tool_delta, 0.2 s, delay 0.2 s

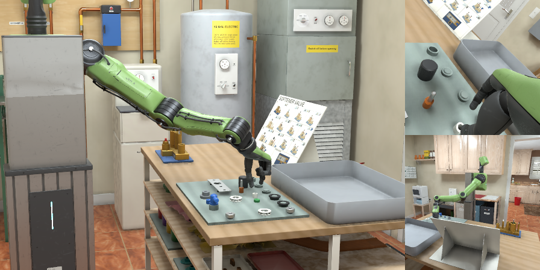R 182 519 1932, 2 100 3, 75 -3 66, 16, tips 15 25 124, 15 69 125, 6 44 74, -10 40 66. Base. Camera 1401, 0 18 98, 100 0 0

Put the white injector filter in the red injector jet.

R499496504500499500501t500500500i500500500m500500500r500500500 B500500500
